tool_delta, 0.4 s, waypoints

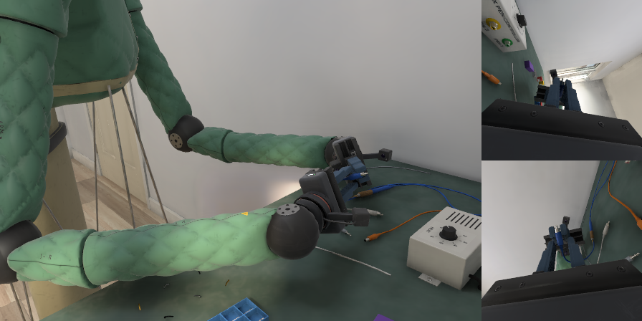R 192 332 697, 63 -5 77, 32 93 -19, 24. L 219 323 701, -7 -18 -98, -32 -93 19, 10. Camera 1252, -2 37 93, 100 6 0

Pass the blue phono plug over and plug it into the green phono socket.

R500500500500500500476 L500500500500500500497
